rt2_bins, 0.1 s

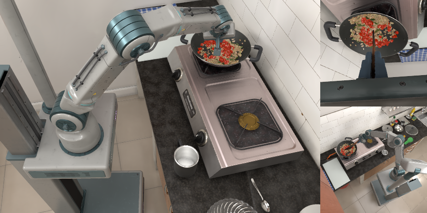R 592 331 345, 20 54 -82, -98 11 -17, 4. Base. Camera 353 -588 1100, 0 61 -79, 100 -1 -1

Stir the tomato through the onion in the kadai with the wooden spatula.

0 128 128 128 128 128 128 255 128 128 128
